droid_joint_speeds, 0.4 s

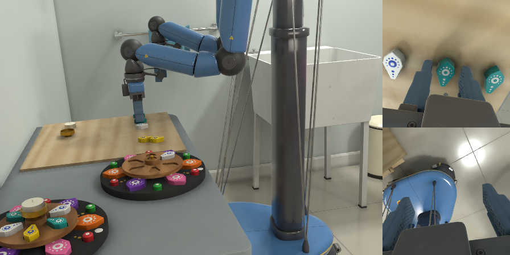R joints 20 -7 120 0 -114 -10, 362 -318 879, 0 0 -100, -17 -99 0, 94. L joints -12 0 104 0 -104 21, 425 141 830, -1 0 -100, 15 -99 0, 37. Torso joints 710. Base. Camera 267 1516 1207, -1 -95 -30, -100 3 -6

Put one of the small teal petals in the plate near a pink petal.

[0.00, 0.00, 0.00, 0.00, 0.00, 0.00, 0.00, 0.00, 0.00, -0.01, 0.00, 0.02, 0.00, 0.84, 0.000, 0.000, 0.000, 0.000]
